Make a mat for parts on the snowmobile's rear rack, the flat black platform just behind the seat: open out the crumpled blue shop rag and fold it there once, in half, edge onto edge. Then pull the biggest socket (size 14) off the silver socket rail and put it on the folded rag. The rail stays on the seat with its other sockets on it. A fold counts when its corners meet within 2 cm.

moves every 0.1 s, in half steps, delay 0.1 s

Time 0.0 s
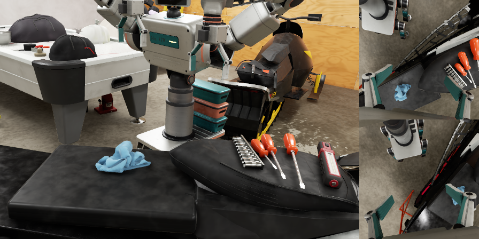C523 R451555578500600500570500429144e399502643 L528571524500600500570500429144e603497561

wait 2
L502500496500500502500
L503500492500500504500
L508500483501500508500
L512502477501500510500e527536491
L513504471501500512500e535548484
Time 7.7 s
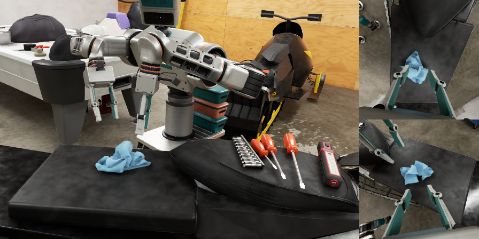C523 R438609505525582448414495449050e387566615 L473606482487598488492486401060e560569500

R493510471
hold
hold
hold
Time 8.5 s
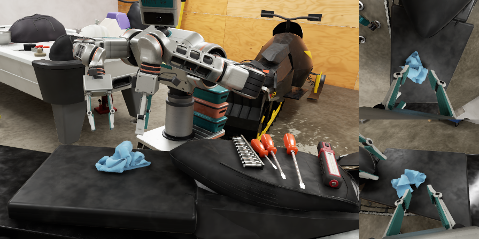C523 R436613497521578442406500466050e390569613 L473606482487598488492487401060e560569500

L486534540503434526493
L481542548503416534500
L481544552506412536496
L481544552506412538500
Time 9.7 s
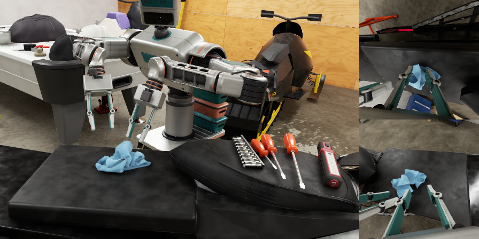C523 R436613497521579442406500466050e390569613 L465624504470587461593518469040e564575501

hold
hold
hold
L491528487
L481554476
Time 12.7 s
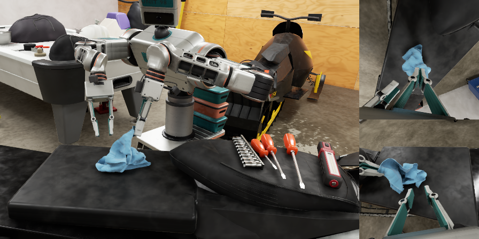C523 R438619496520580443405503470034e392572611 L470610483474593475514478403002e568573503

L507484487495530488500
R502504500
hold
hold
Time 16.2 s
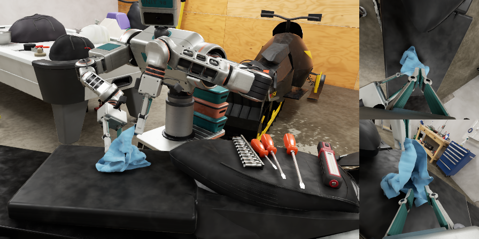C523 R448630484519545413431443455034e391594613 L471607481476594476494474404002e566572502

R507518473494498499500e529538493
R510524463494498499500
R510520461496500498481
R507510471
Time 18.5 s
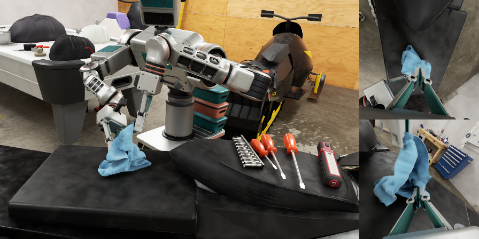C523 R449627479519542411434439456001e396597611 L470603479476594476482472406002e565571502

R489384547498488524500 L449418437474568482500
R486384546501488526500e458384520 L443420431472568483500
R484382546501488528500 L439420428470568483500
R482380546501488528500 L437420428470566483500
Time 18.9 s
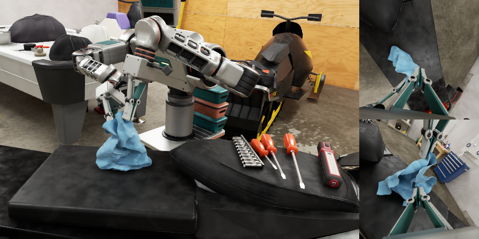C523 R447608487519543412446430453001e387581614 L462590469476593474445465425002e552567499

R482384546501488526500 L435424428470566481500
R478384546500488524500 L431430429470566479500
R478384546500488524500 L427434431470566479500
R477382549500488524500 L425434433468564479500
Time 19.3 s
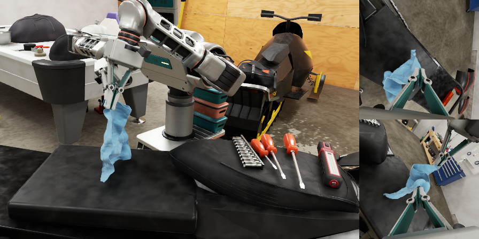C523 R444587494518546413461423450001e382562619 L451577457475592469417463458002e535563498

R477382549500486522500 L423436433468564479500
R476390545502488522500 L427442437468560479500
R481422532502490516500 L447460455476542484500
L472480477485522491500
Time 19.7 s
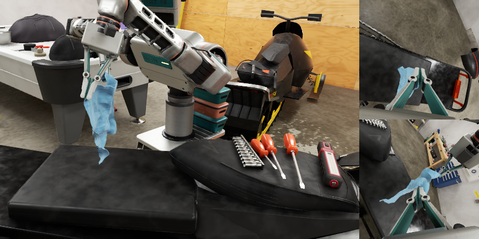C523 R439568502518549415475418448001e379547627 L439566446474590465404471498002e515558502

R498488504500498502500
hold
R500500500
hold
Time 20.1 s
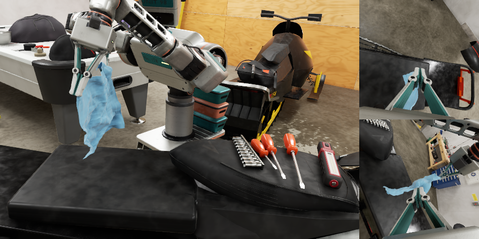C523 R438563504518550415479418447001e379543628 L435564443474588461404475509002e509556504

hold
hold
L502502498
hold
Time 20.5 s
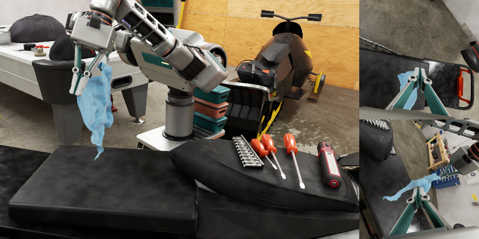C523 R438562505518550415479418447001e379543629 L435563443473588461404475509002e510556504

L502498500
hold
hold
hold
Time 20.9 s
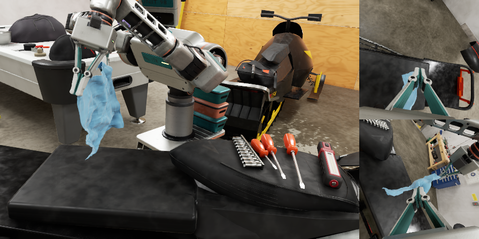C523 R438562505518550415479418447001e379543629 L435563443473588461404475509002e510556504

hold
hold
hold
hold
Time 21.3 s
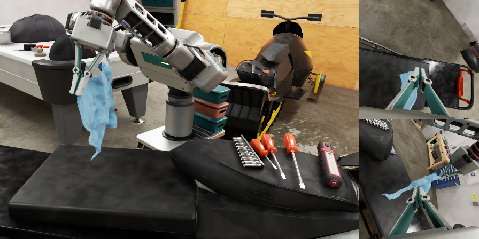C523 R438562505518550415479418447001e379543629 L435563443474588461404475509002e510556504

hold
hold
hold
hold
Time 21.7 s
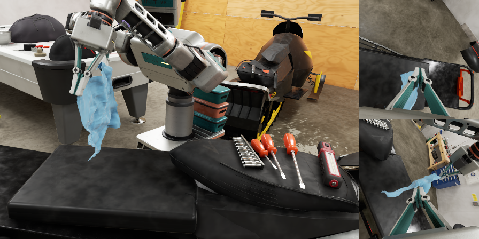C523 R438562505518550415479418447001e379543629 L435563443474588461404475509002e510556504

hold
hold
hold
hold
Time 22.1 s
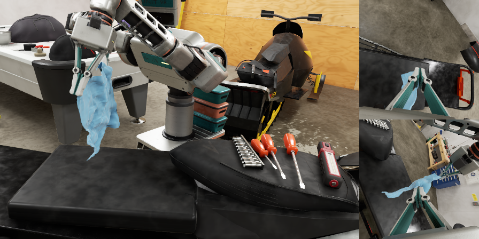C523 R438562505518550415479418447001e379543629 L435563443474588461404475509002e510556504

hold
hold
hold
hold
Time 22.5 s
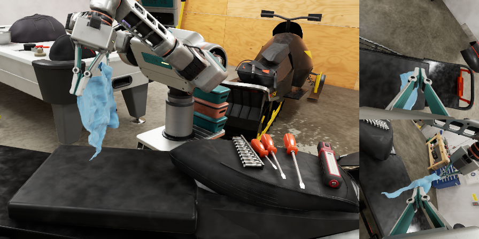C523 R438562505518550415479418447001e379543629 L435563443474588461404475509002e510556504

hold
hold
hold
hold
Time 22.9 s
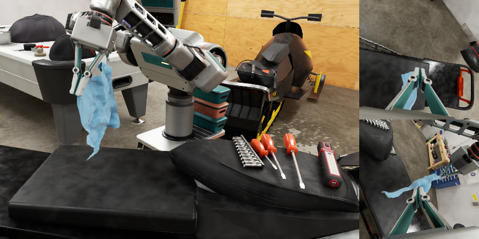C523 R438562505518550415479418447001e379543629 L435563443474588461404475509002e510556504

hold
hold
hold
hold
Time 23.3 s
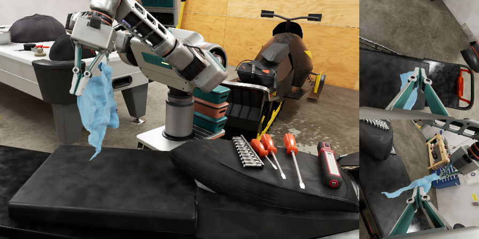C523 R438562505518550415479418447001e379543629 L435563443474588461404475509002e510556504

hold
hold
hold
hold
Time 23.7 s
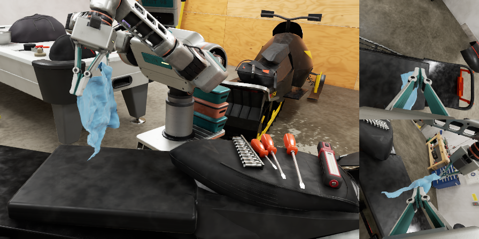C523 R438562505518550415479418447001e379543629 L435563443474588461404475509002e510556504

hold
R538508498500494500500 L538506496
R574516497500488500500 L576512492498500498500
R608524495500484500500 L609518485
R616524496500484502500 L617522484500500496500
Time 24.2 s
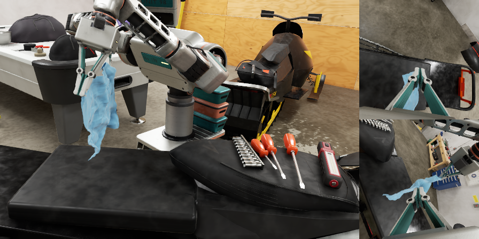C523 R443564504521550416481418447001e381544627 L440564443474588460403475509002e515558502

R614524499500484500500 L615520488
R608528497500482500500 L611524489
R590548497500484500500 L593542489500500496500
R560570498502488500500 L563566490
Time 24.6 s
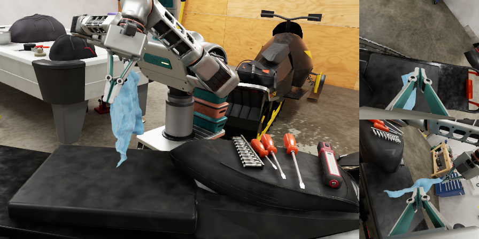C523 R462568504528550418486418445001e388546620 L459567440475588459403477509002e532564498

R512588501 L514586495502500498500
R470594501502498502500 L474594499e514548497
R442592504504502502500 L444594502502500502500
R430592505504504502500 L432592505500502504500
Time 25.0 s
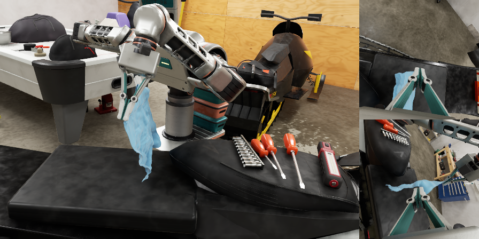C523 R468581504532551420489418444001e389553617 L465580439476588460403478509002e541572497

R426588503504506502500 L424588504
R420586504504506502500 L420584504499502506500
R416580504504508502500 L416580504497502506500
R412578505504508502500e458536526 L414578505495500507500
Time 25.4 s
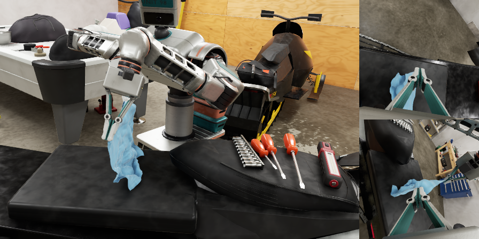C523 R454598504529553420488420442001e379563621 L451597440474588460404475509002e534581497

R412574505504510502500e461534528 L412576505495502507500
R410574503504510502500e463536528 L410574505497502506500
R408572505504510502500e463538530 L408572507497502508500
R406570503504510502500e465536530 L406568507495500509500
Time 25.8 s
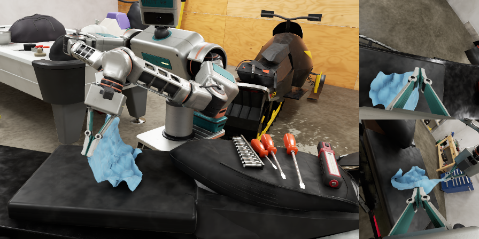C523 R441609505525555420485421441001e374568625 L438608440471586459404473510002e528587498

R402564504502510502500e467532531 L404564506493500511500
R400560504502510502500 L400560506491502511500
R398554504504510502500 L398556506489502511500
R396554504504512502500 L396554506489502513500
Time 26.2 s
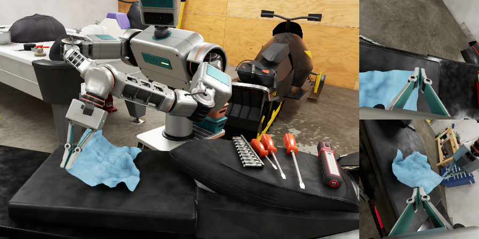C523 R424620505520556420482421441001e368574630 L422620441467584457406468511002e517592500

R396552504504512502500 L396552506489502513500
R402548504504512502500 L402548506489502513500
R428532503 L430534505
hold
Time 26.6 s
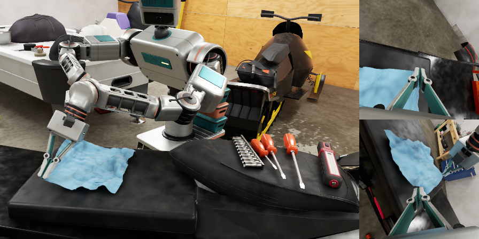C523 R407629506514558420479423440001e364578635 L404629442461579453408463514002e506597505

hold
hold
R500502500
hold
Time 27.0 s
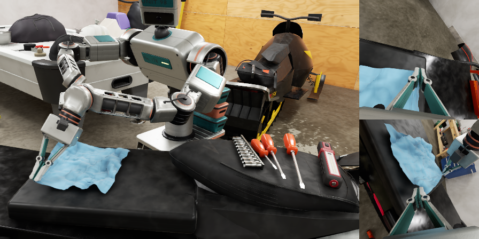C523 R402631506512559420478423440001e363579636 L400631443459577451409461515002e503598506

L500500500
hold
R502498500 L498498500
hold
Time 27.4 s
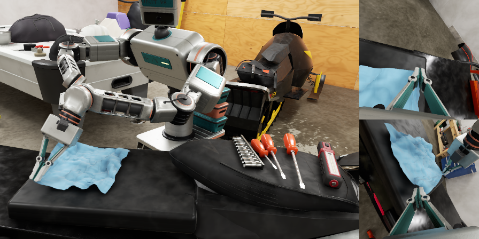C523 R402631506512559420478423440001e363579636 L400631443459577451409461515002e503598506

hold
hold
R522470500496486517500 L520470498502500502500
R542442498491472533500 L540444496504502502500
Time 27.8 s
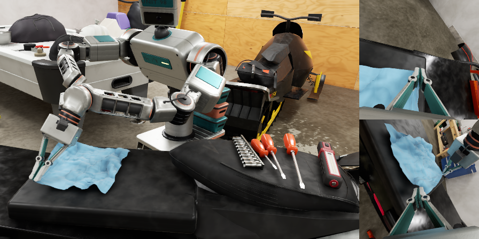C523 R402631506512559420478423440001e363579636 L400631443459577451409461515002e503598506

R564422496489462547500 L562422494508502501500
R572428495489458551500 L574424495510504499500
R576452492489458551500e533428473 L582442494512504499500
R575468488489456551500 L590460491514504501500e576482476
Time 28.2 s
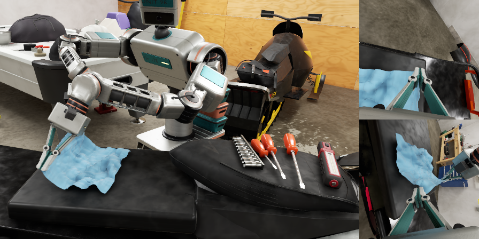C523 R411620506514557419507418443001e366568633 L408620442458578454410460515002e510594503

R579480490487456550500 L598478490514504501500
R583492490487456550500 L602496492514504503500
R590514491487456550500 L600522492512504503500
R595536488487456548500 L594544491510502503500
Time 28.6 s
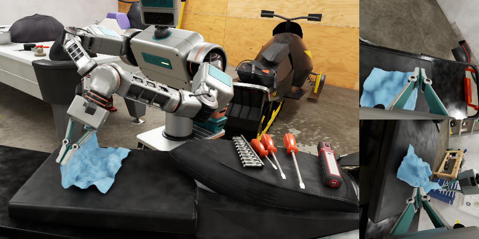C523 R424616504518556419544422456001e372559628 L424615441457581461410458514002e524593499

R600550490484456546500 L588558491509502505500
R592554493486460544500 L580558494509502505500
R566542495489472531500 L556542496
L528522497
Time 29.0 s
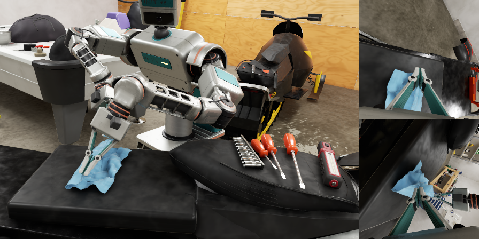C523 R440623502523555420573436477001e380560621 L439623439454582466411455512002e540597499

L506506501500502500500
R500500502500498500500
hold
L502502498
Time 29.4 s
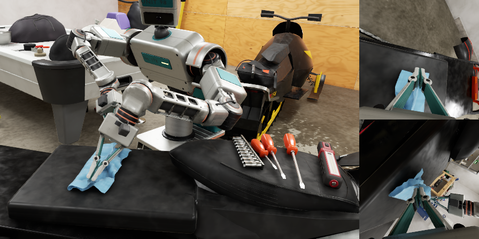C523 R445626502524555420579441483001e383561619 L443626439453582467412455513002e544598500

R498500500 L500500500
hold
hold
R498502500
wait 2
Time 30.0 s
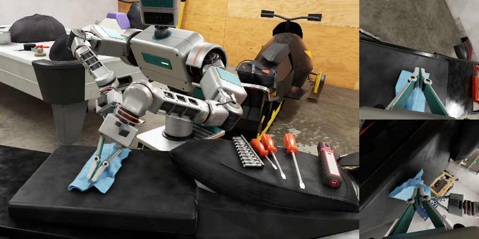C523 R445626502525555420579441483001e383561619 L443626439453582467412455513002e544598500

Re492518501
Re484536504
Re480552506
Re480560506
